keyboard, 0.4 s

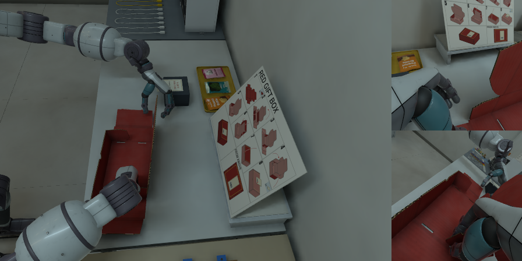R -148 921 459, 10 100 2, -9 -1 100, 0, tips 22 48 153, 30 68 154, 6 66 155. L -99 894 818, -16 81 -57, -99 -15 8, 52, tips 21 -22 153, 30 -94 154, 5 -94 154. Base. Camera 953, 6 77 63, 100 -8 0

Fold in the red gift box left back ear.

R> a5 f12 w1 e1 l7 L> x1
